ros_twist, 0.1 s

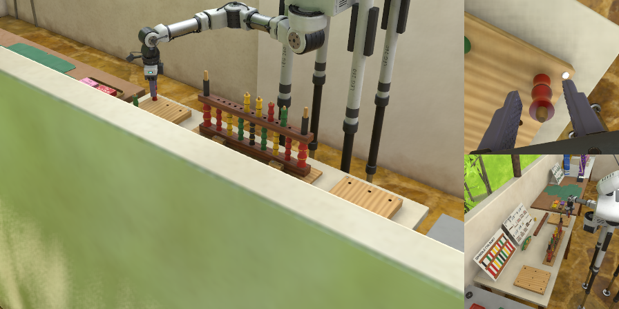R 511 -514 71, 0 0 -100, -76 -65 0, 44. Base. Camera 1873 991 1139, -64 -52 -57, -63 78 0

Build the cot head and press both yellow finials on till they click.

twist: {linear: {x: 0.000, y: 0.000, z: 0.000}, angular: {x: 0.00, y: 0.00, z: 0.00}}
gripper: {position: 0.044}
cmd_vel: {linear: {x: 0.000, y: 0.000}, angular: {z: 0.00}}
